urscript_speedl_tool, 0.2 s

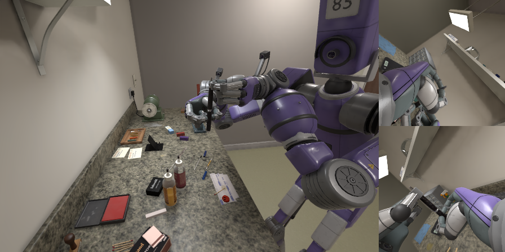R 46 171 404, 35 25 -90, -93 -3 -37, 2, tips 18 34 106, 19 56 108, 7 46 62, -10 44 56. L 38 81 413, -100 -6 4, 4 -1 100, 0, tips 18 -36 105, 20 -54 107, 7 -43 72, -10 -41 64. Camera 503, -2 41 91, 100 4 0

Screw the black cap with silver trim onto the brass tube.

speedl(in_tool([0.000, 0.000, 0.000, 0.00, 0.00, 0.00]), a=5) # right
rq_move(255) # right
set_thumb([0.000, 0.000, 0.000]) # right
set_index([0.000, 0.000, 0.000]) # right
set_middle([0.000, 0.000, 0.000]) # right
set_ring([0.000, 0.000, 0.000]) # right
speedl(in_tool([0.000, -0.001, 0.002, -0.33, -0.01, 0.00]), a=5) # left
rq_move(255) # left
set_thumb([0.001, -0.011, -0.003]) # left
set_index([0.000, 0.005, -0.004]) # left
set_middle([0.000, 0.000, -0.007]) # left
set_ring([0.000, 0.000, -0.009]) # left
